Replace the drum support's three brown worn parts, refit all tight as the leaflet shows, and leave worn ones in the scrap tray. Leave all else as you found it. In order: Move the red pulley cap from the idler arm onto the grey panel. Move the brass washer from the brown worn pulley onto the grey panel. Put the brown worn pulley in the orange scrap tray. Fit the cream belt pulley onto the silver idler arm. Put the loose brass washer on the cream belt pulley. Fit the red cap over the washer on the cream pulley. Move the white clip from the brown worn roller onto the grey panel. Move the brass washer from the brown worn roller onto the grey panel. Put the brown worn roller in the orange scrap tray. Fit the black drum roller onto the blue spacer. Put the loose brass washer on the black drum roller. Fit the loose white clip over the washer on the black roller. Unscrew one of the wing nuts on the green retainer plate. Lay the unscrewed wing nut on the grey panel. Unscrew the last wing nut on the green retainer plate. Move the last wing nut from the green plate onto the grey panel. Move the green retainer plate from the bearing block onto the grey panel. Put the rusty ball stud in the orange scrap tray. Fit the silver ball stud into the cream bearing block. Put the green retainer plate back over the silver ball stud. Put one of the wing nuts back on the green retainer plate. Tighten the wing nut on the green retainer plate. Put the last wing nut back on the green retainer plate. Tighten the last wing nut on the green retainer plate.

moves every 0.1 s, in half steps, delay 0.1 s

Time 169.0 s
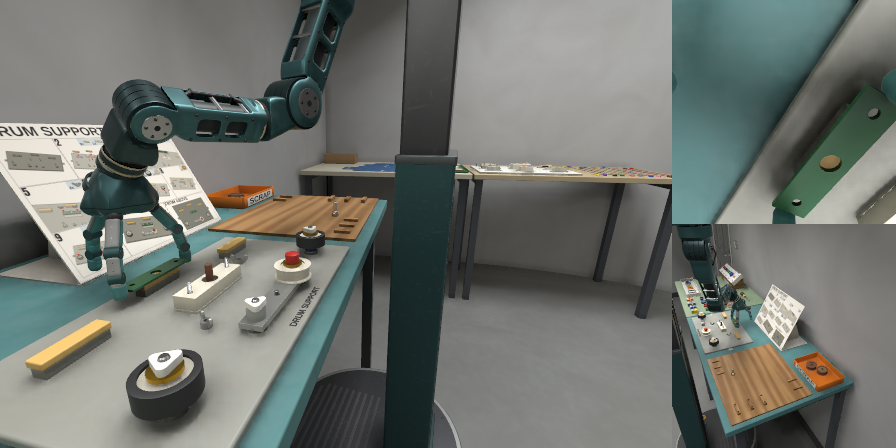C515 R420550368500600500597500476138t500419653i566538655m435538656e479486414

Rm501499501
Ri501500501m498501500
Ri503502499m495503498
hold
Ri508504497m494503498
Ri508504497m494503498
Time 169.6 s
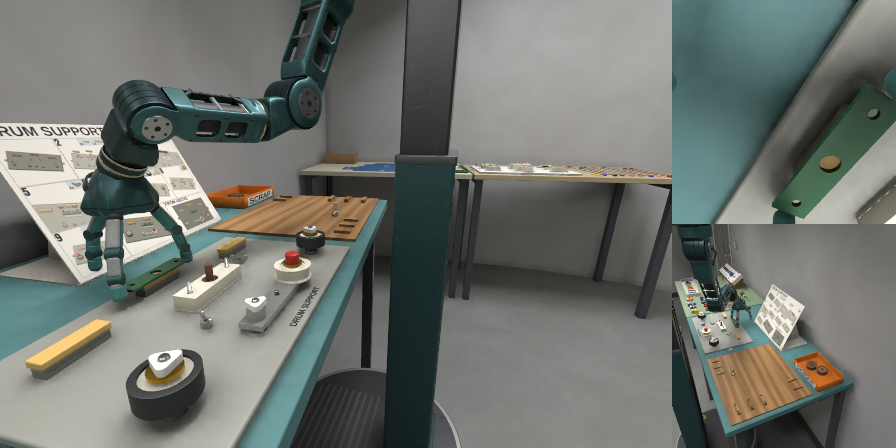C515 R420550368500600500597500476145t500419652i569540654m430540654e479486414

Rm495503498
hold
R500498500
R500490500i501500499m499500499
R500484500
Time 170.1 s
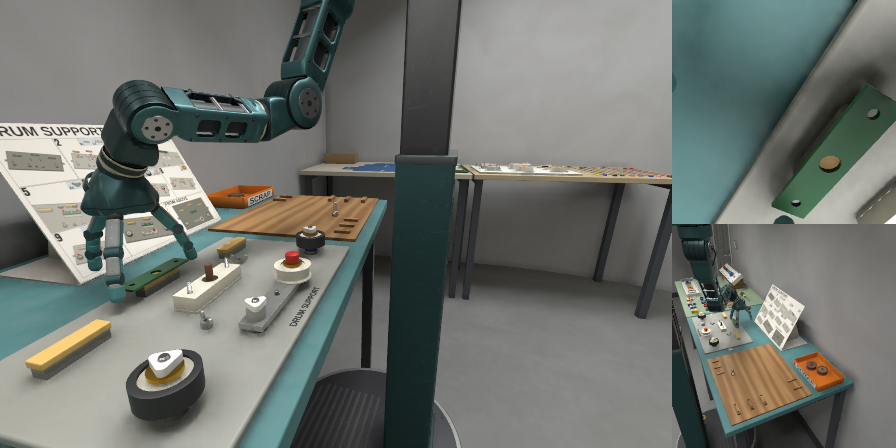C515 R420549368500600500597500476148t500419652i575543652m425543652e479486414

R500478500
R500478500
R500486500
hold
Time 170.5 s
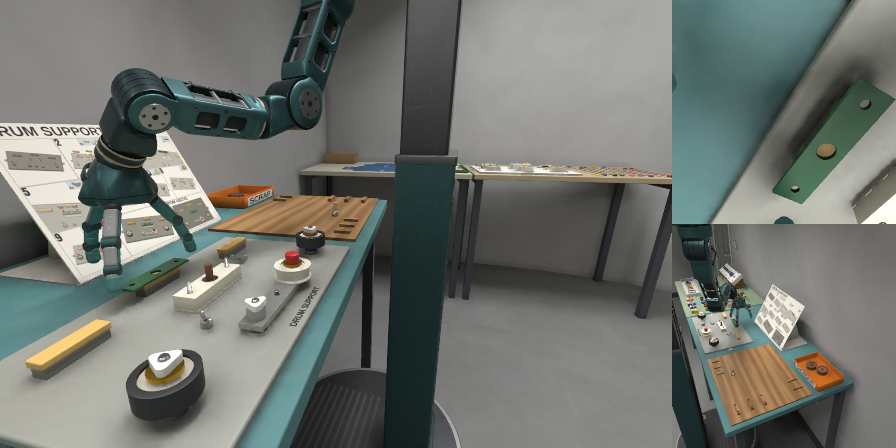C515 R420545368500600500597500476148t500419652i575544652m425543652e480486414

hold
R504496499t500502500i495497501m504497501
R510490498t500507500i490494501m509495501
R516486496t500511500i488493501m512493501
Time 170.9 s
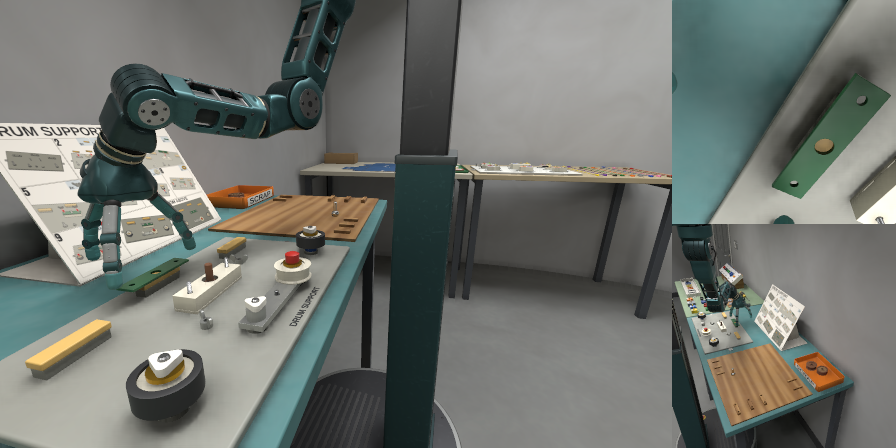C515 R421544368500600500597500476144t500422653i570541653m429541653e480486414

R521482495t500509500i490494500m510494500
R528478495t500506500i490494500m509495500
R532476494t500504500i491495500m509495500
R537478491t500504500i490494500m510494500
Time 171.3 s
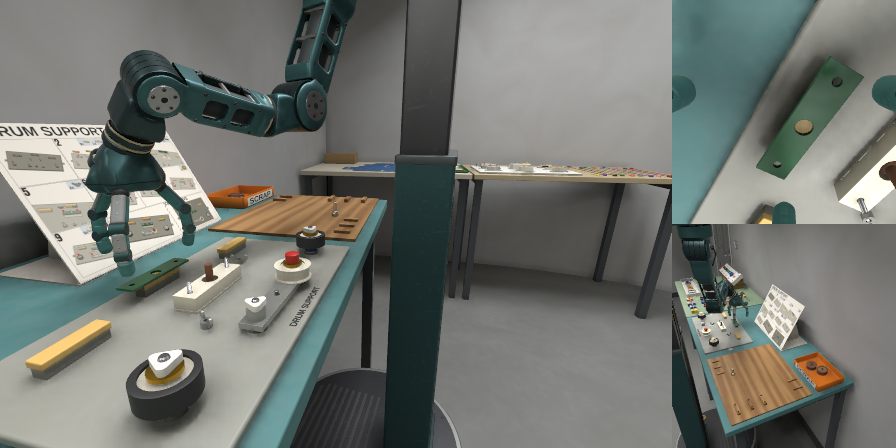C515 R426540367500600500597500476117t500432653i557533653m442533653e483487415

R543480489t500506500i490494500m510495500
R548488488t500507500i490494500m510494500
R551494489t500508500i490494500m510494500
R550498487t500508500i490494499m510494500
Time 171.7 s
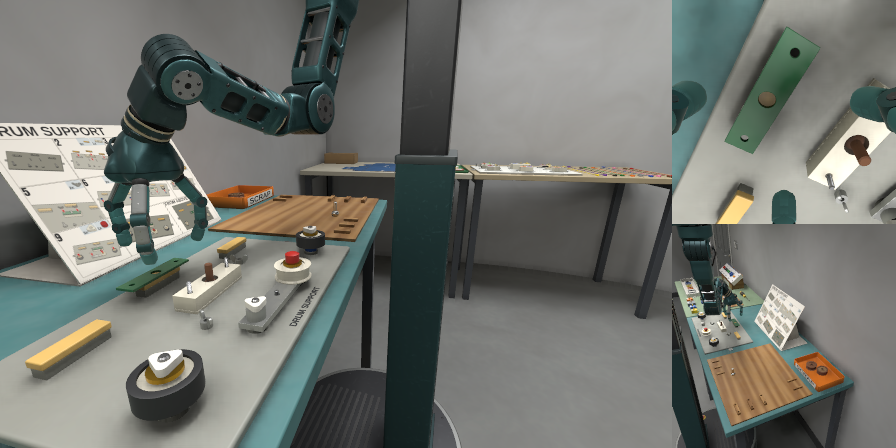C515 R437537364500600500597500476090t500441653i544525653m456526653e487488416

R550500487t500508499i490494494m510494495
R550504487t500509500i490494490m510494491
R550504487t500509500i489494486m510494487
R548508488t500512495i490494489m510494488
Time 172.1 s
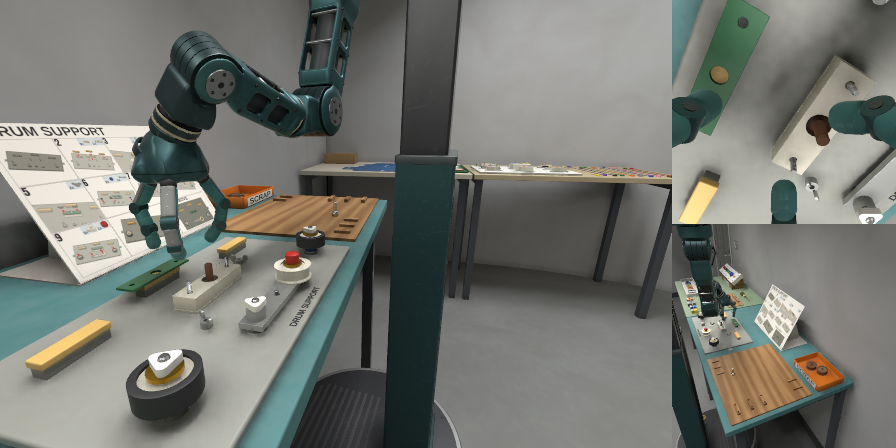C515 R446537362500600500597500476065t500451653i531518643m468519644e491489416

R543514491t500512491i491495494m510495493
R530524495t500511488i496498498m508495497
R514532497t500512489i496498500m502499499
R504532499t500510492i497498499m503498499
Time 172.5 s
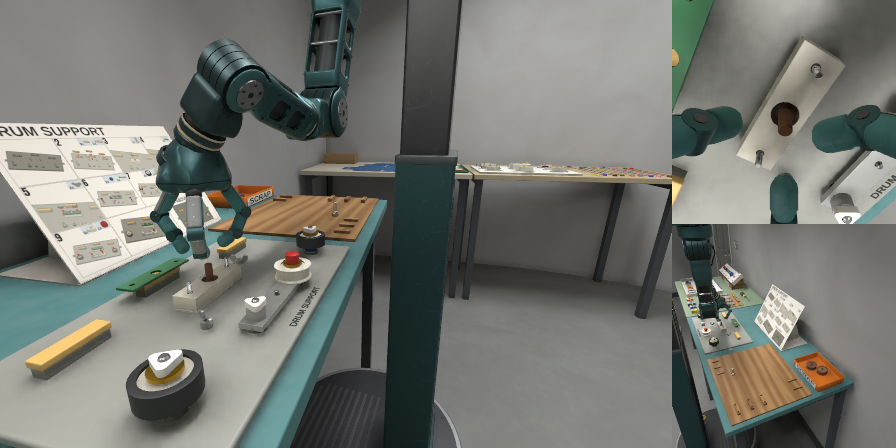C515 R452542360500600500597500476041t500466640i524514637m477513637e493490417

R500526500t500508496
R500520500t500505499m502499500
R500514500t500494504i497498499m503498499
R500512500t500493502i500500501m501500500
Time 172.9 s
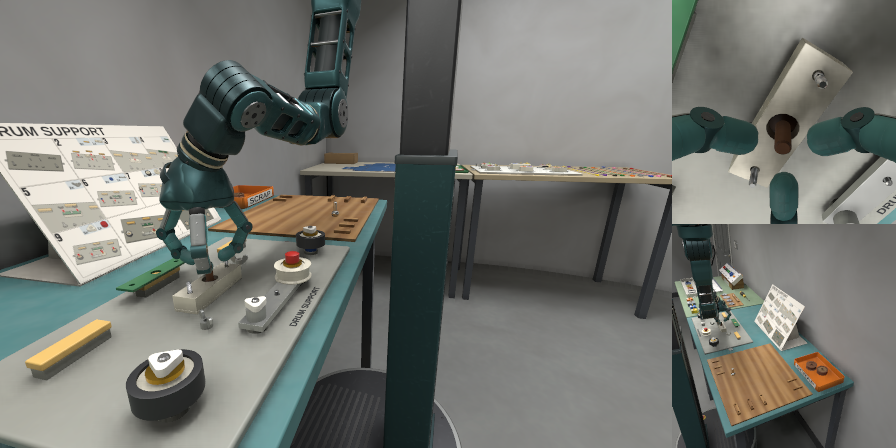C515 R452546360500600500597500476033t500473637i521512636m479512636e493490417

R500512500t500501499
R498512500t500507497i501501500m499501500
R498510500t500507498
R500506500
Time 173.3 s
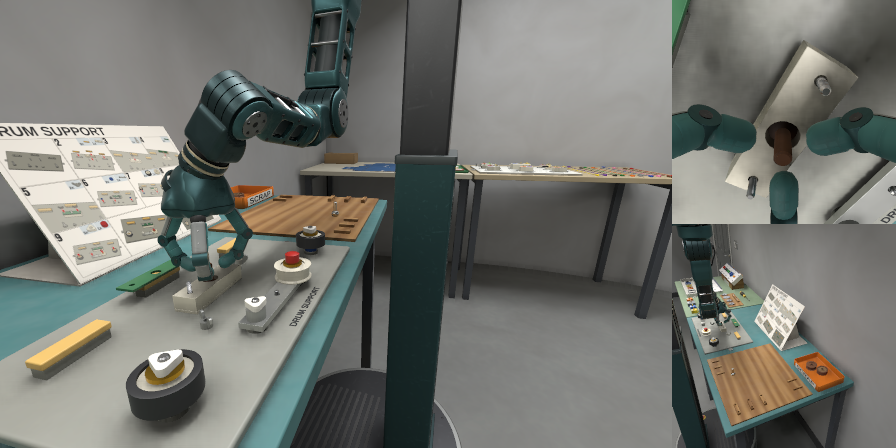C515 R452549360501600500597500476032t500475636i521512636m479512636e493490417

hold
hold
hold
Rt500504500i496498500m504498500
hold
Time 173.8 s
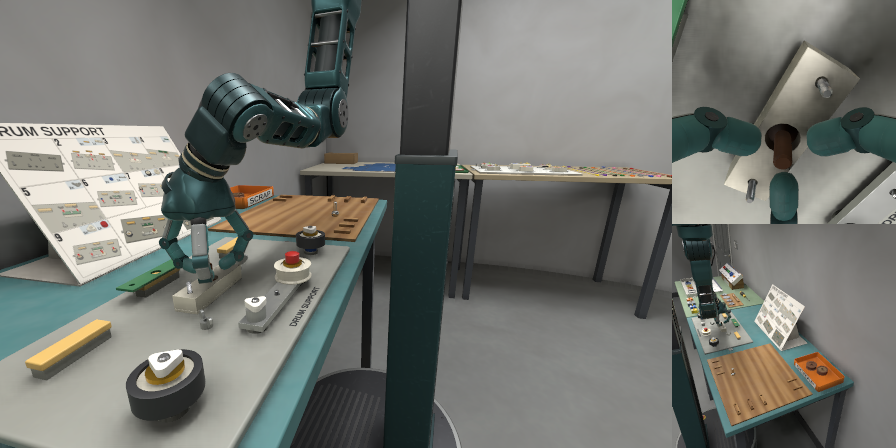C515 R452549360500600500597500476030t500477636i520512636m480512636e493490417

Rt500504500m504498500
Rt500503500i496498500m504498500
Rt500503500i496498500m504498500
Rt500503500i496498500m504498500
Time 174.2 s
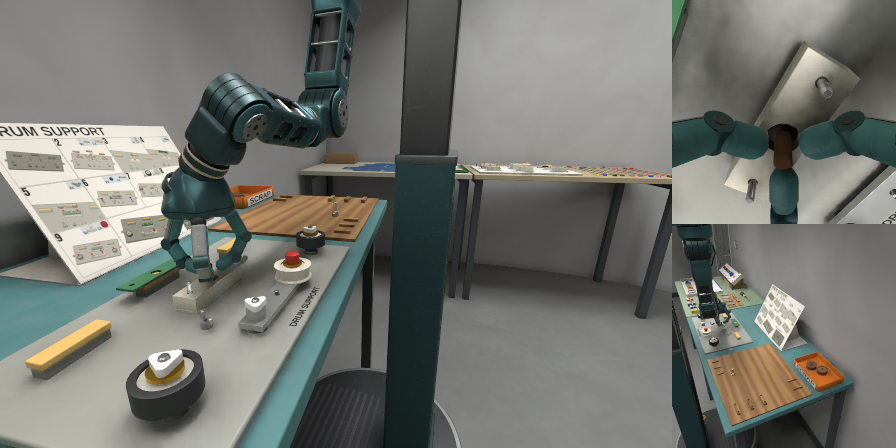C515 R452549360500600500597500476018t500482636i515509636m485509636e493490417

Rt500504500i496498500m504498500
Rt500504500i496498500m504498500
Rt500504500i496498500m504498500
Rt500504500i496498500m504498500
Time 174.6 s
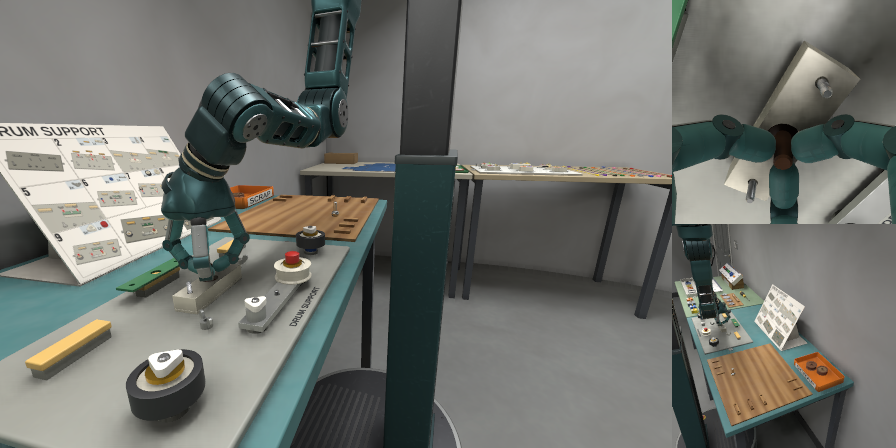C515 R452549360500600500597500476010t500486636i511507636m489506636e493490417

Rt500502500i496498500m504498500
Rt500500499i499499499m501499499
Rt500502497i496498496m504498496
Rt500505496i494496494m506496494
R500492500
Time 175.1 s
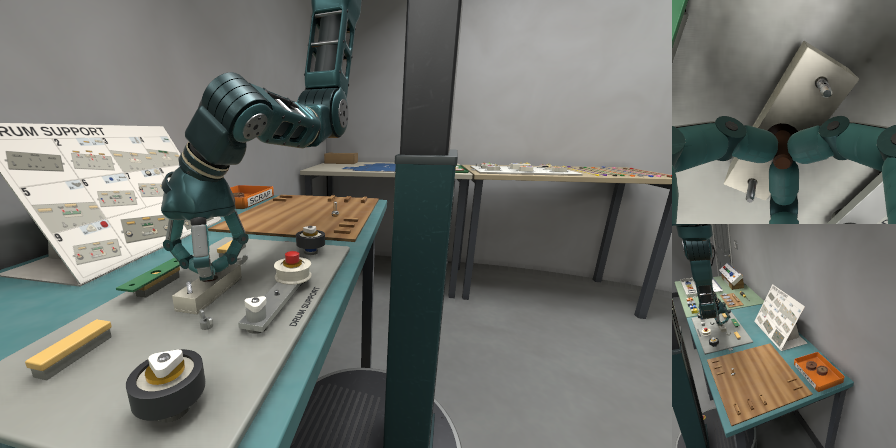C515 R452549360500600500597500476007t500487636i510506636m490506636e493490417

R500478500
R500466500
R499462502
R493466514500502500500
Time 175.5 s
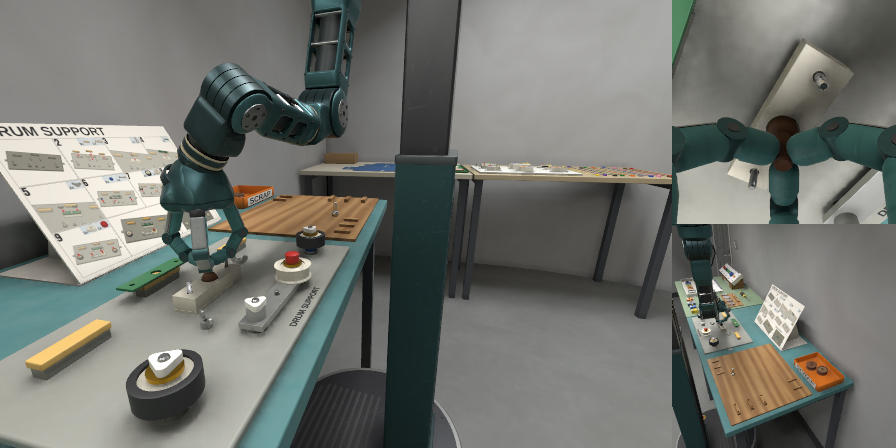C515 R452544360500600500597500476006t500488635i510506635m491505635e493490417

R486474534500506500500
R479482563500510500500
R469488588500514500500
R462490604500514500500
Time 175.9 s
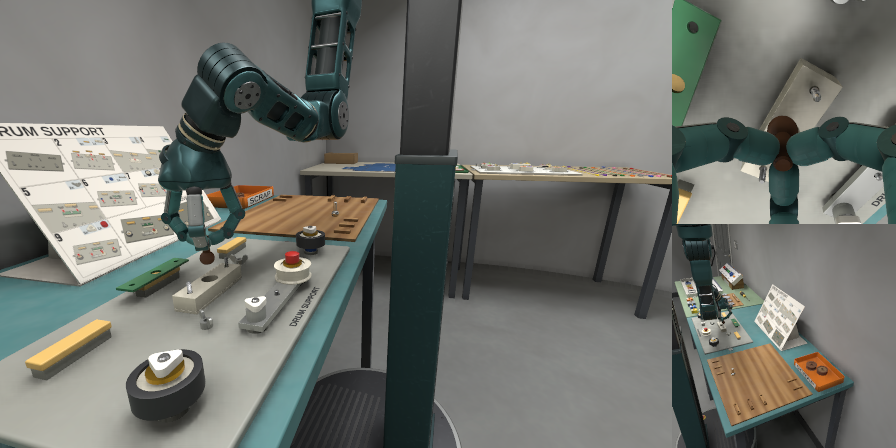C515 R449539369500600500596500472006t500488635i510506635m491505635e494492425

R460492611502516500500
R460492611502516501500
R461492609502516501500
R461492607500516502500
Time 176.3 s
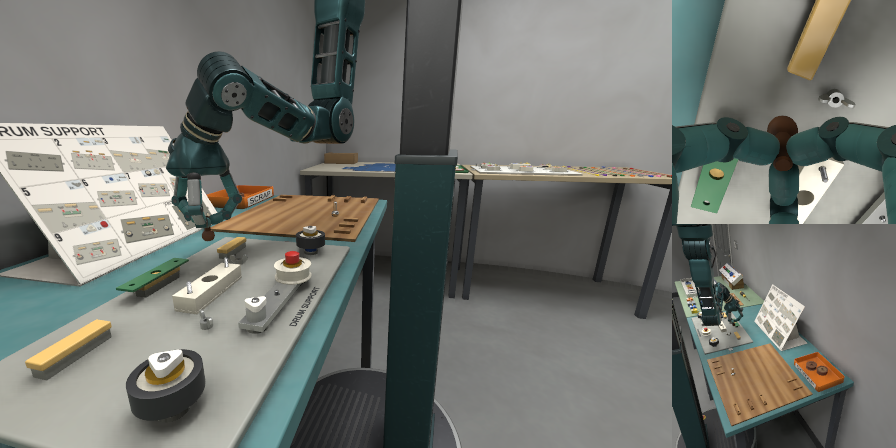C515 R440537395500600500591500460006t500488635i510506635m491505635e498493436

R461492607500516500500
R460492611502516500500
R462492611502516501500
R466492612502516501500
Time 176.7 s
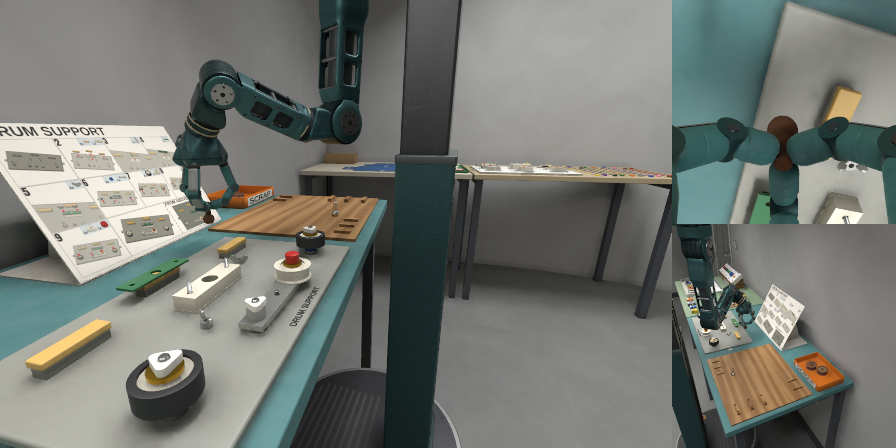C515 R433536414501600500587499451006t500488635i510506635m491505635e502494441

R474492612500516502500
R487492614500516502500
R502492615502516501500
R514490614502514500500
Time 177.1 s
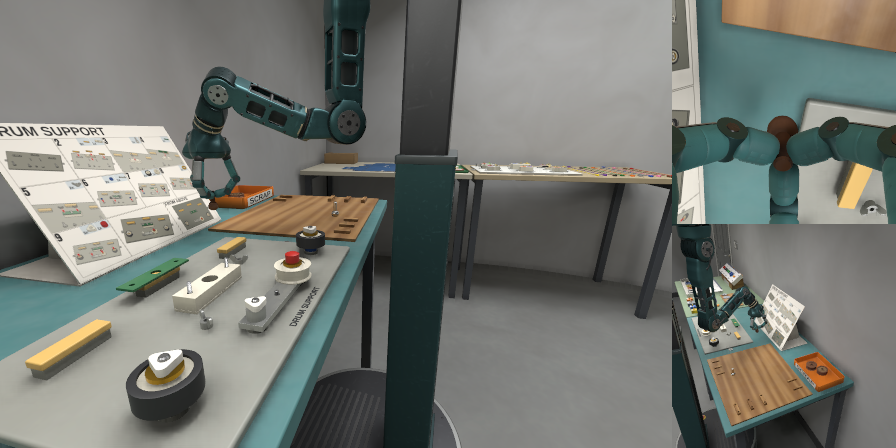C515 R428534438500600499581499441006t500488635i510506635m491505635e505494442

R522492614502514500500
R522492614502516501500
R524492613502516501500
R520492614502516500500
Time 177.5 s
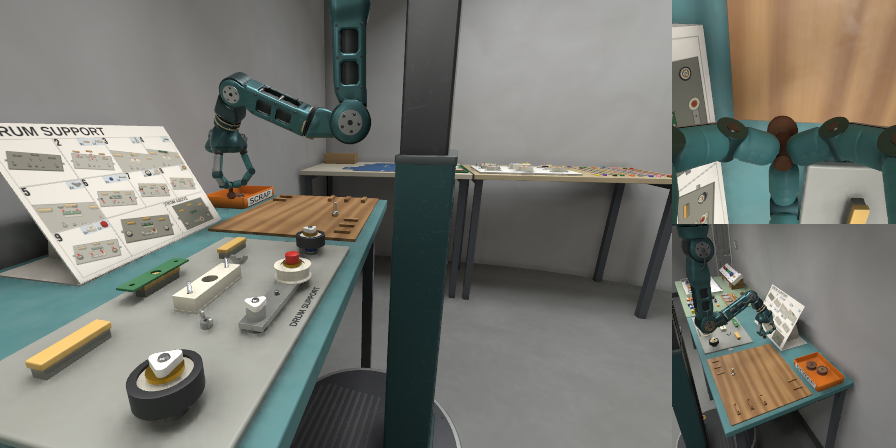C515 R433533461500600499574500432006t500488635i510506635m491505635e508494440

R512492614502516500500
R500492615502516500500
R486490615502516500500
R477490615502516500500
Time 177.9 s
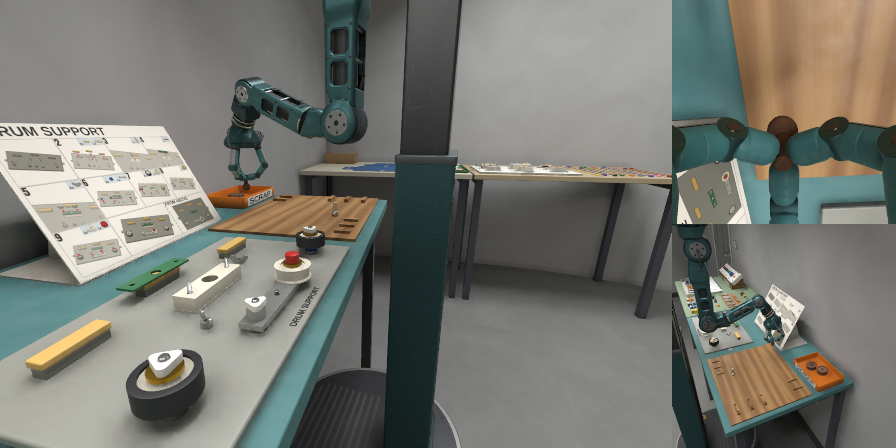C515 R435531485500600499566499425006t500488635i510506635m491505635e500494443

R473492614502516500500
R474492612502516500500
R472490612502516500500
R473490614502516501500
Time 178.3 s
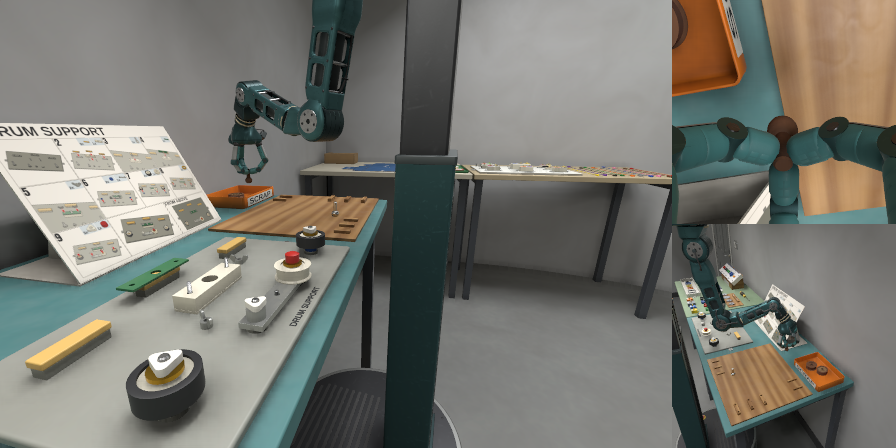C515 R429530508501600500557499418006t500488635i510506635m491505635e486491456

R473490614502516501500
R475492614500516500500
R474490612500516500500
R474490610502516500500
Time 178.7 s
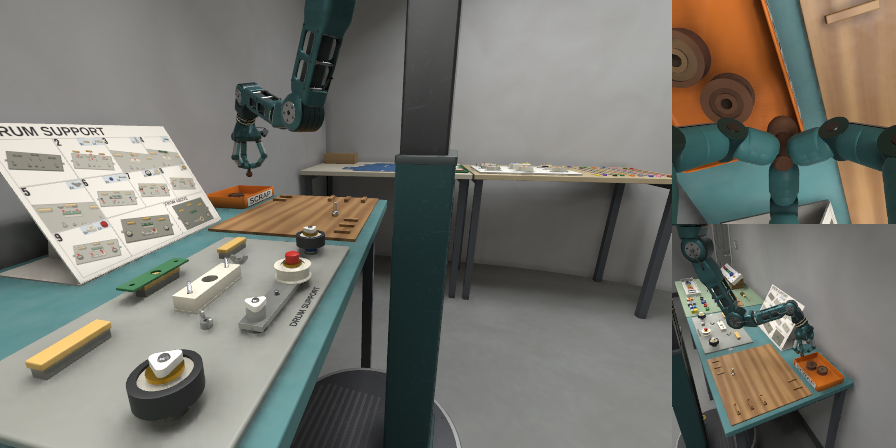C515 R424528532501600499547499412006t500488635i510506635m491505635e475483472

R473490608502516501500
R478492594502512501500
R483494572502510501500
R488496542
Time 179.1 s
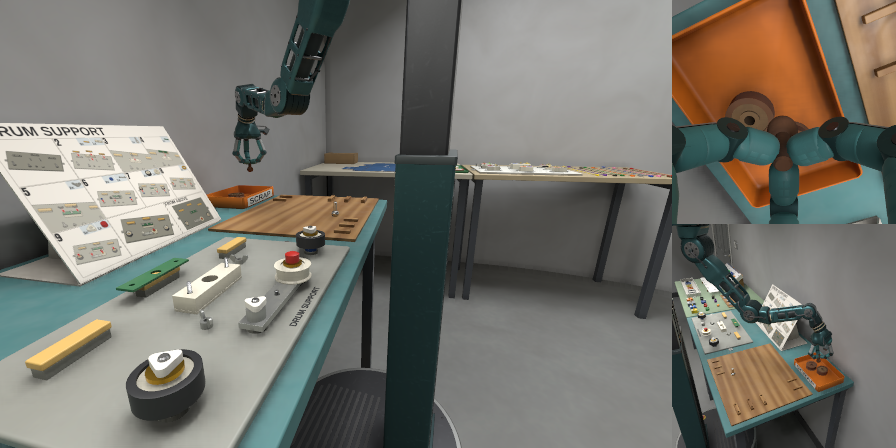C515 R419526553500600499538499407006t500488635i510506635m491505635e466471487

R494498516
hold
R501498498
hold
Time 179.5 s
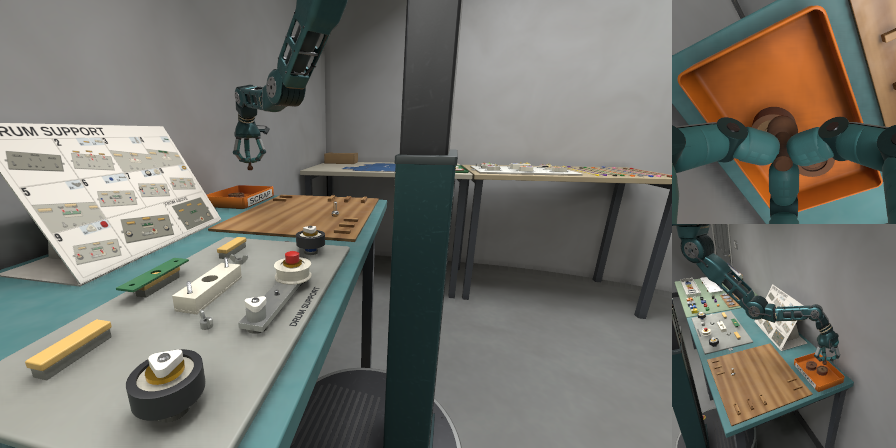C515 R418526557500600500536500407006t500488635i510506635m491505635e465469488

R500500500
R500506500
R500518500e498516500
R500534500e498532500
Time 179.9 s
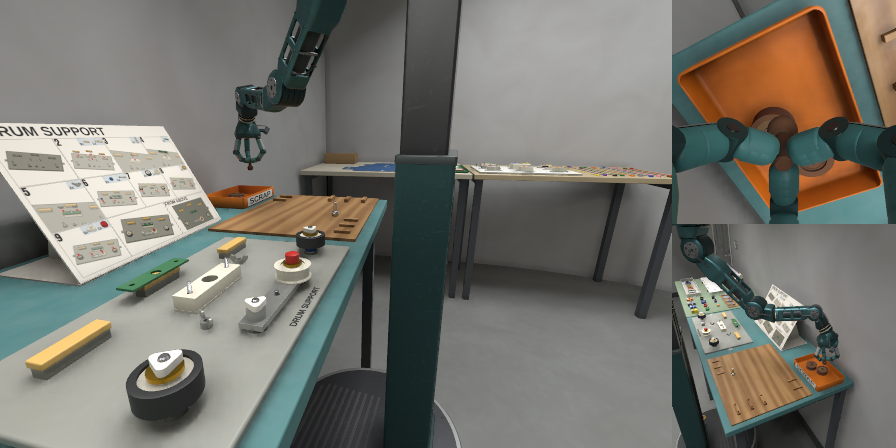C515 R418527557500600500536500407006t500488635i510506635m491505635e466470488

R500546500e498542500
R498546500e498542500
R500542500e498542500
R500528500e500540500
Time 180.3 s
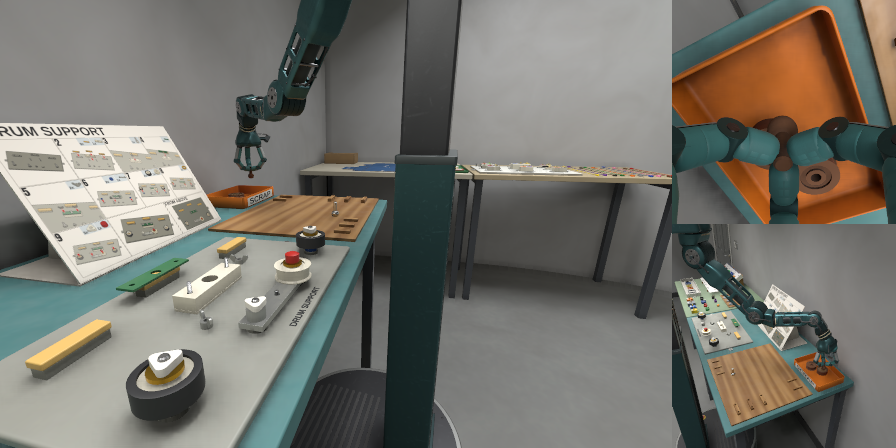C515 R418537557500600500536500407006t500488635i510506635m491505635e465479488

hold
hold
hold
hold
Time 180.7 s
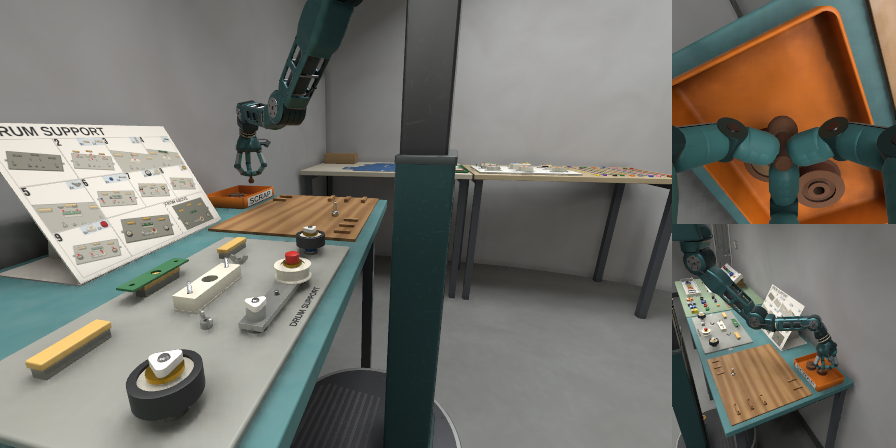C515 R418538557500600500536500407006t500488635i510506635m491505635e466482488

hold
R498514499500502498500
R497528497498502499500
R497536497
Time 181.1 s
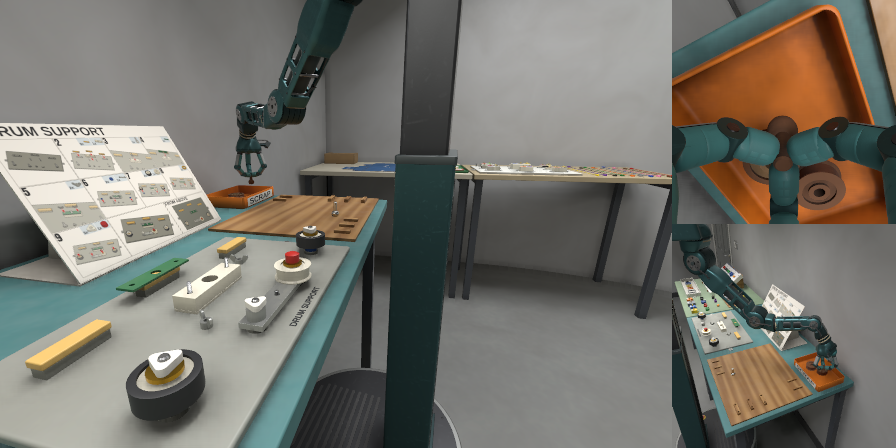C515 R418541556501600499536499407006t500488635i510506635m491505635e465481489

R500540498
R500542500
R500540500
R500530500
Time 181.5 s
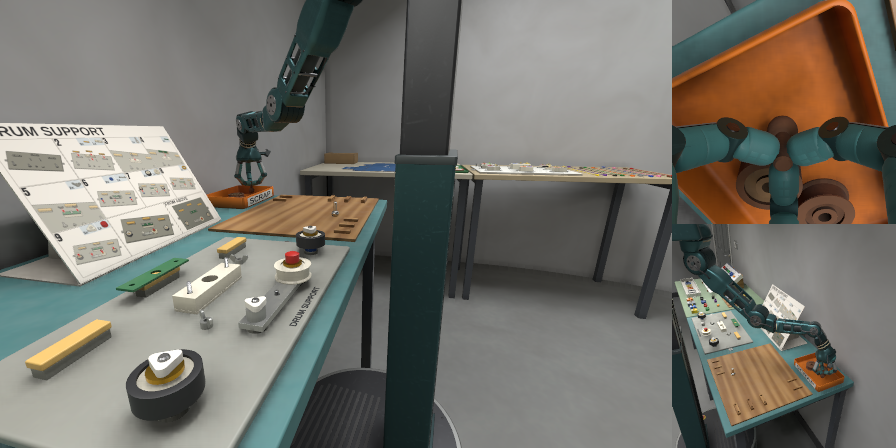C515 R418550556501600499536499407006t500488635i510506635m491505635e464480490

R500520500
R500510500
hold
Rt500503498i495495496m505496496
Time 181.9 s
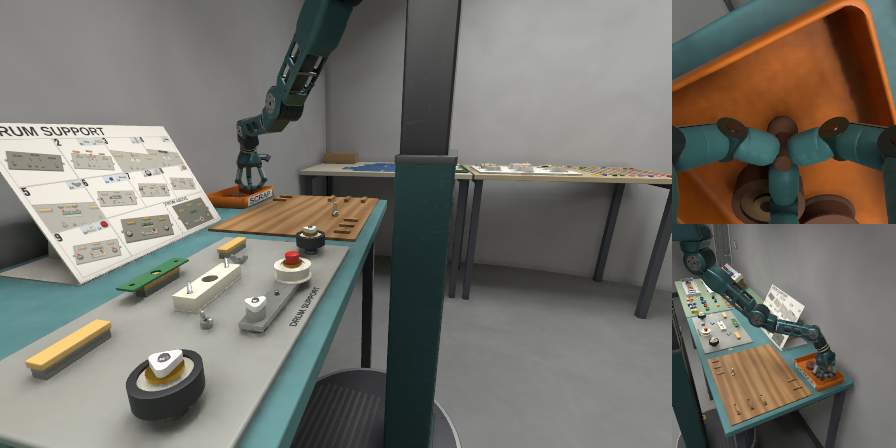C515 R418552556501600499536499407006t500488635i510506635m491505635e464479490

hold
Rt500503499i496497497m504497497
Rt500501499i499499499m501499499
R500502500t500499500i501500500m499500500
Ri501501500m499501500
R500498500t500498500i502501500m498501500
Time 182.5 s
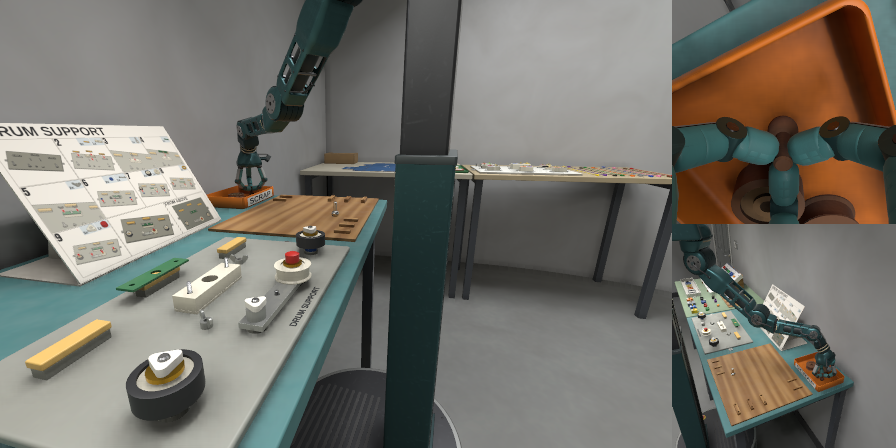C515 R418553556501600499536499407009t500486636i511506636m490506636e464479490

R500488500t500497500i502501500m498501500
R500474500t500494500i505503500m494503500
R500466500i505503500
R500464500502500500500m495503501
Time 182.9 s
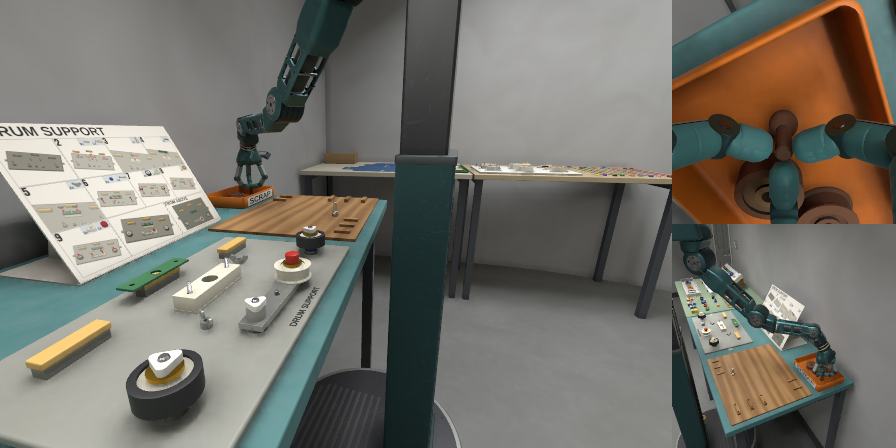C515 R418548556500600499536499407019t500481636i515509636m485509636e464480489

R500478498t500499501i502501501
R500492498i501501501
hold
hold
B496500500
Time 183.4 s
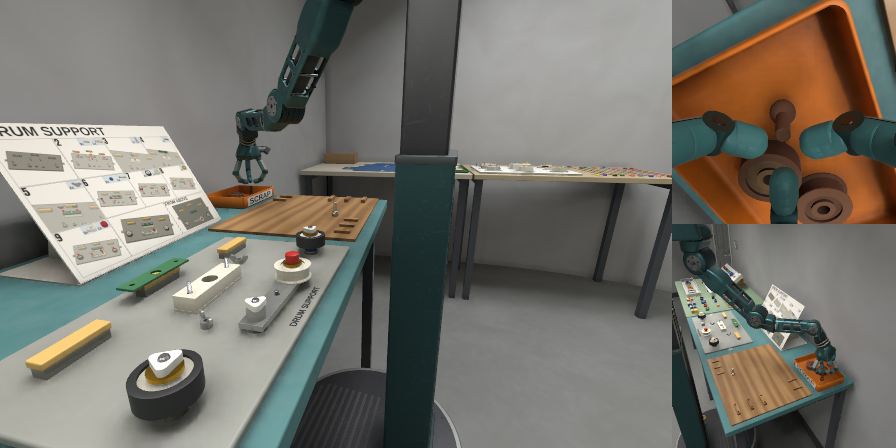C515 R418545556501600500535500407023t500480637i517510636m483510637e465481488

B485500500
B469500500
R507496496500500502500 B454500500
R511492495 B445500499
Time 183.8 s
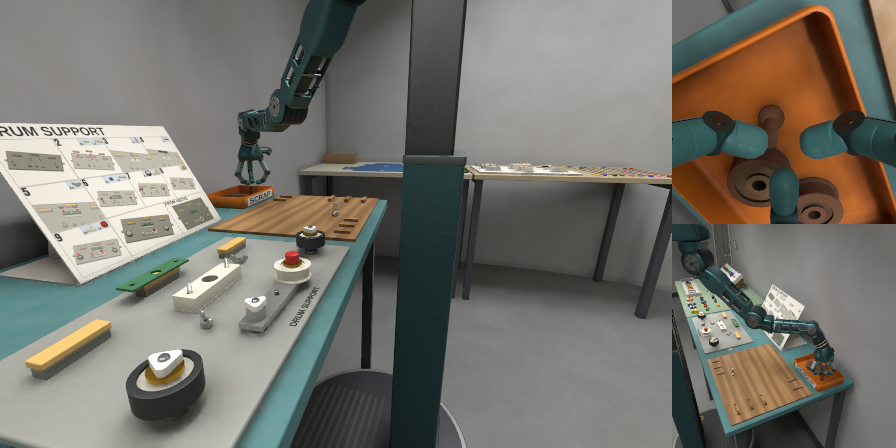C515 R424546554501600500536499407023t500480637i517510636m483510637e475481485

B441500499
B444500499
B452500500
B466500500
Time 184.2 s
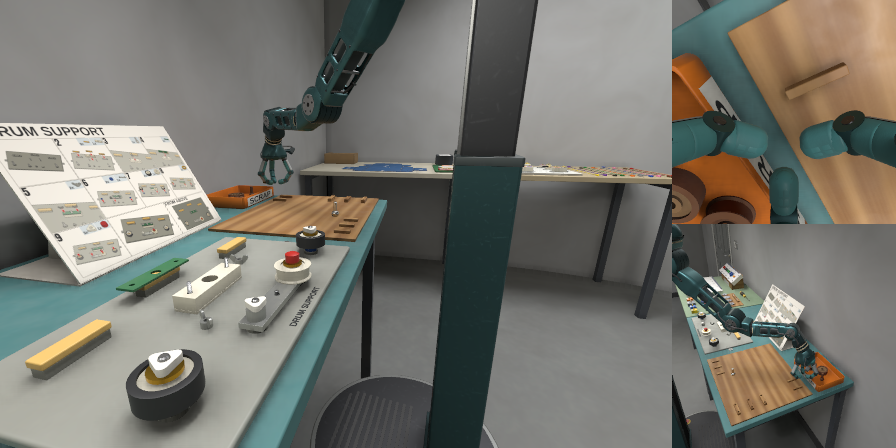C515 R450545544500600500535500406023t500480637i517510636m483510637e497481477

B483500500
hold
hold
hold
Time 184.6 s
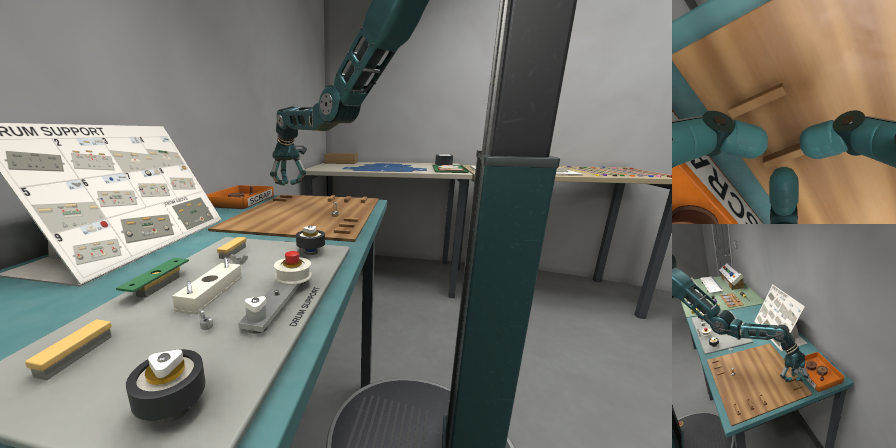C515 R454545543500600500535500406023t500480637i517510636m483510637e501481475

hold
hold
hold
hold
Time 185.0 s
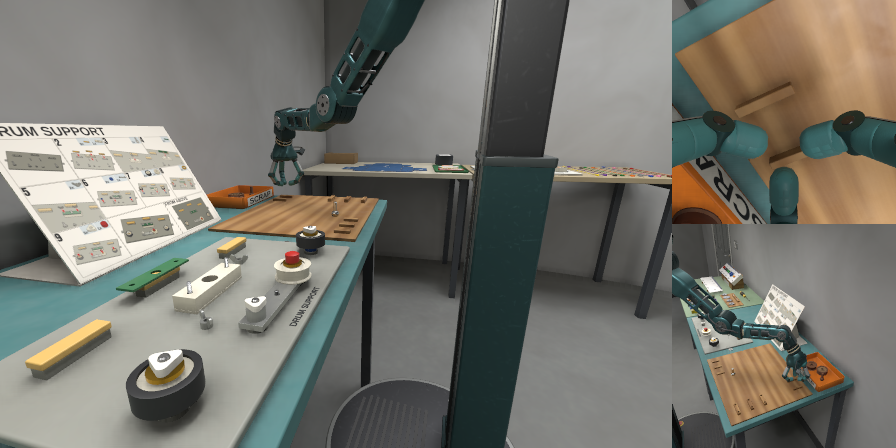C515 R453545543500600500535500406023t500480637i517510636m483510637e501481475

hold
R509502485500504500500t500499500i501501500
R524498465500506500500t500496500i504502500m496502500
R543498440500510500500
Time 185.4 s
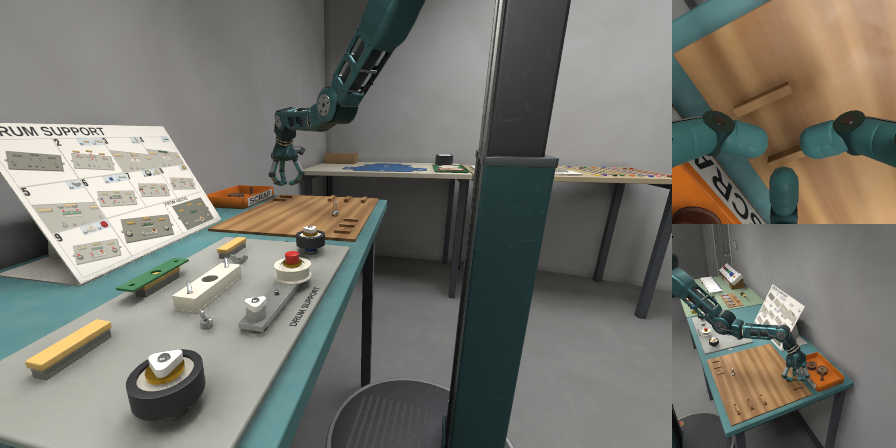C515 R454545541500600500534500406024t500479637i518510637m482510637e503485472

R553496423500514500500
R560498411500518500500
R563498408500518498500
R563498408498518499500
